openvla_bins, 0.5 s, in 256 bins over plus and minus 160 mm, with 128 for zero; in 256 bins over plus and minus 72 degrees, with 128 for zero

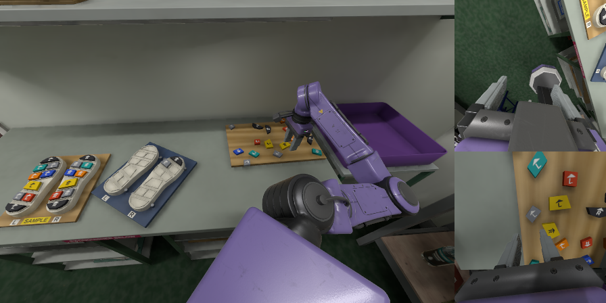R 257 -32 677, -1 66 75, -23 -73 65, 39. L -547 260 151, 0 67 75, 59 -60 54, 94. Base. Head -54 48. Camera 1416, 0 -67 -75

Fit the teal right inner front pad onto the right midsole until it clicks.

207 130 146 128 158 162 107 128 128 128 128 128 128 255 128 128 128 128 128
